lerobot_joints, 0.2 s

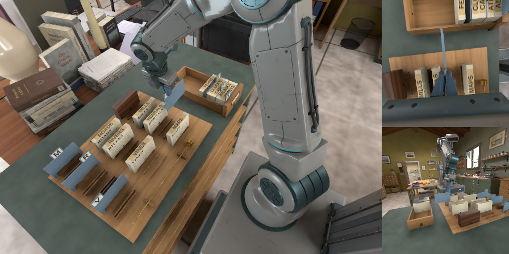R joints 30 25 21 108 -29 50 -80, 520 -160 167, -1 -23 -97, -100 3 0, 3. Torso joints 565. Base. Camera 156 260 697, 32 -50 -81, -86 -52 -2
{"j1.pos": 29.7, "j2.pos": 24.8, "j3.pos": 20.7, "j4.pos": 108.0, "j5.pos": -29.0, "j6.pos": 50.2, "j7.pos": -80.4, "grip.pos": 3, "t1.pos": 565.0, "forward.pos": 0.0, "left.pos": 0.0, "turn_left.pos": 0.0}

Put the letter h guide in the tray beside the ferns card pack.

{"j1.pos": 34.6, "j2.pos": 25.2, "j3.pos": 18.8, "j4.pos": 107.2, "j5.pos": -29.6, "j6.pos": 48.9, "j7.pos": -86.1, "grip.pos": 0, "t1.pos": 565.0, "forward.pos": 0.2, "left.pos": -0.1, "turn_left.pos": 0.0}
